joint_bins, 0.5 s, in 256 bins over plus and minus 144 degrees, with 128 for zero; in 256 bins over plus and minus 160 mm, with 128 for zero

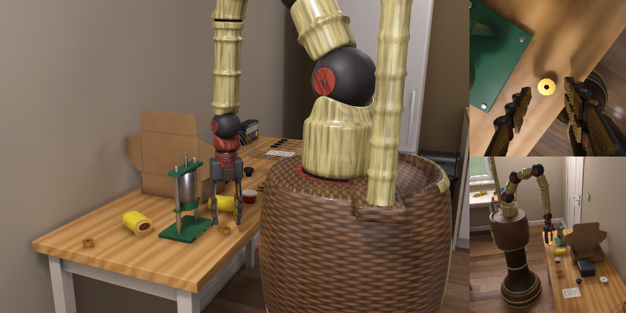R joints 42 32 30 114 1 3 -155, 338 -273 916, 1 -1 -100, -93 -37 -1, 49. Torso joints 416. Base. Camera 83 917 1432, 18 -95 -26, -98 -19 -1

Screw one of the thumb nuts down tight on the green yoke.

128 131 129 126 127 126 129 43 128 128 128 128
